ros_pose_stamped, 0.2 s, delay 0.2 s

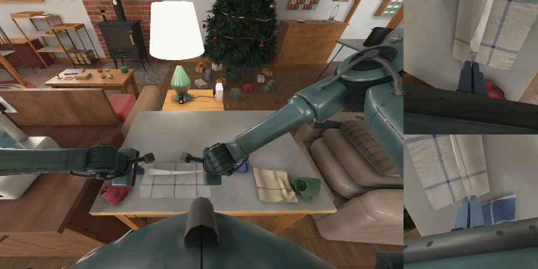R 402 -17 837, 39 14 -91, 92 1 40, 2. L 400 227 837, 40 -4 -92, -92 -1 -40, 2. Base. Head 0 45. Camera 110 0 1319, 71 0 -71, 0 -100 0
right_pose: {position: {x: 0.4017, y: -0.0172, z: 0.8373}, orientation: {x: 0.677, y: 0.704, z: 0.191, w: 0.095}}
right_gripper: {position: 0.0018}
left_pose: {position: {x: 0.4001, y: 0.2266, z: 0.8367}, orientation: {x: -0.691, y: 0.693, z: -0.160, w: 0.129}}
left_gripper: {position: 0.0020}
base: {forward: 0.0000, left: 0.0000, turn_left: 0.000}
head: {pan: -0.001, tilt: 0.786}

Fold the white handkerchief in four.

right_pose: {position: {x: 0.3829, y: -0.0180, z: 0.8157}, orientation: {x: 0.675, y: 0.704, z: 0.197, w: 0.101}}
right_gripper: {position: 0.0029}
left_pose: {position: {x: 0.3808, y: 0.2260, z: 0.8156}, orientation: {x: -0.689, y: 0.691, z: -0.167, w: 0.136}}
left_gripper: {position: 0.0030}
base: {forward: 0.0000, left: -0.0001, turn_left: 0.000}
